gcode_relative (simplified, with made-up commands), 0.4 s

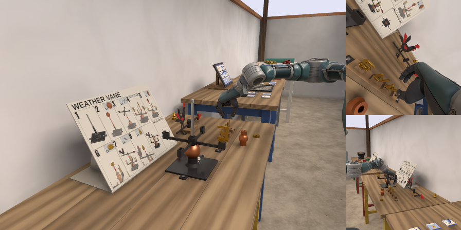R 573 -124 122, 12 -33 -94, 94 34 0, 26, tips 15 26 124, 24 67 125, 7 67 125, -10 40 66, -21 39 60. Base. Camera -1 791 429, 68 -67 -28, -71 -71 -2

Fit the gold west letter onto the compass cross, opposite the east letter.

G91 G1 X5.4 Y-9.2 Z-36.2 A0.0 B0.0 C0.0 S26.2
